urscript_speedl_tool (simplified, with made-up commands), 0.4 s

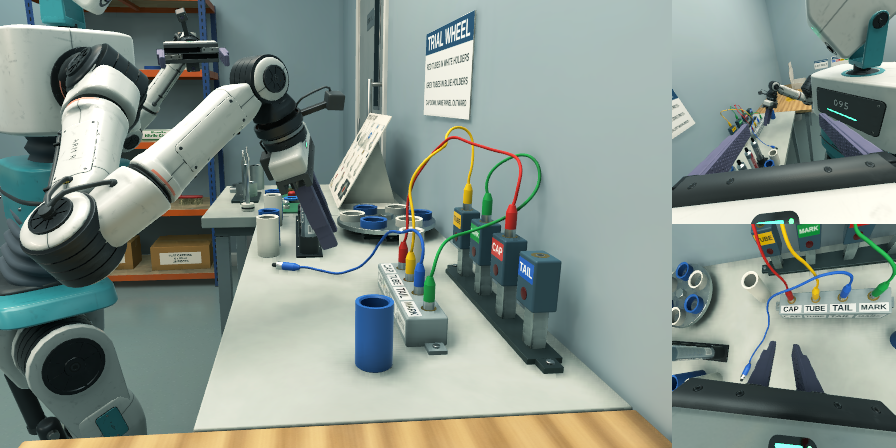R -14 202 783, 34 89 30, 1 32 -95, 30. L -318 -89 1213, 30 22 -93, -95 5 -29, 128. Camera 306, 0 23 97, 100 0 0

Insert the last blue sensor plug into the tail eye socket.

right: speedl(in_tool([-0.039, -0.080, 0.020, -0.15, -0.63, 0.31]), a=5)
right: rq_move(195)
left: speedl(in_tool([0.000, 0.000, 0.000, 0.00, 0.00, 0.00]), a=5)
left: rq_move(0)
